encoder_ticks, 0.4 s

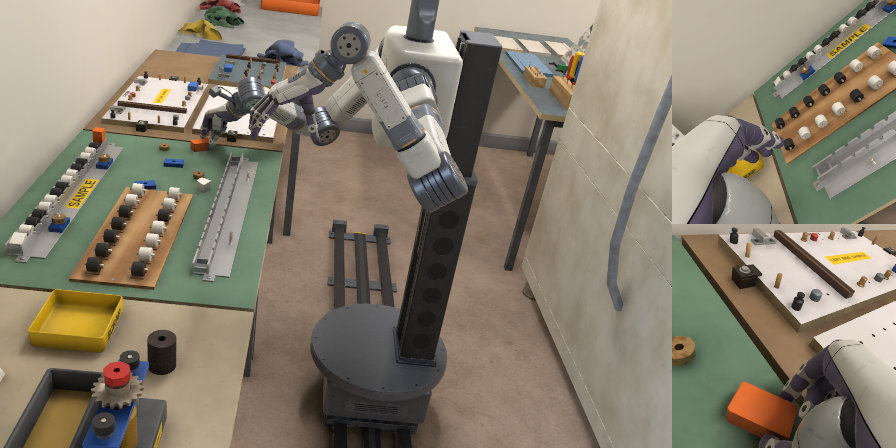R joints 33 6 -37 99 -13 -103 90, 605 -91 11, 28 20 -94, 58 -81 0, 15, tips 15 25 124, 15 66 125, 6 43 73, -10 40 65, -21 39 59. L joints -29 76 79 112 89 -103 9, 352 516 311, 0 0 -100, -100 0 0, 96, tips 15 12 123, 21 -106 124, 4 -106 125, -13 -107 122, -28 -104 102. Torso joints 675. Base. Camera 305 1784 813, -5 -88 -48, -99 -1 12
2428,2118,1623,3169,1899,874,3077,15,15,25,124,15,66,125,6,43,73,-10,40,65,-21,39,59,1716,2915,2944,3325,3065,874,2149,96,15,12,123,21,-106,124,4,-106,125,-13,-107,122,-28,-104,102,675,0,0,2048

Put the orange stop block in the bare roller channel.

2442,2098,1616,3174,1889,845,3075,0,16,39,121,17,53,122,6,43,69,-10,40,61,-20,39,54,1716,2914,2944,3325,3065,874,2148,96,15,12,123,21,-106,124,4,-106,125,-13,-107,122,-28,-104,102,675,0,0,2048
